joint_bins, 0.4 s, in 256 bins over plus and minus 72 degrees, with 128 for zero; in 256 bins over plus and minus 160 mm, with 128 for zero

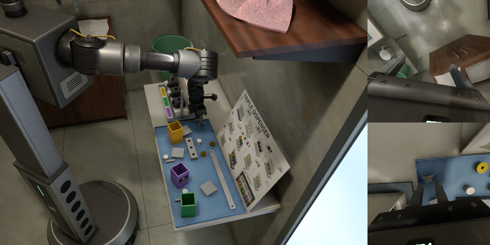R joints 75 55 -122 89 -43 -15 -18, 460 -482 896, 10 -9 -99, -64 -77 0, 29. L joints 125 36 -126 98 -72 25 147, 540 330 1261, 0 0 -100, 0 100 0, 110. Torso joints 935. Camera -493 -888 1941, 62 32 -72, 47 -88 1

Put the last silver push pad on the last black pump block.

127 127 128 127 129 128 127 68 128 128 128 128 128 128 128 255 128
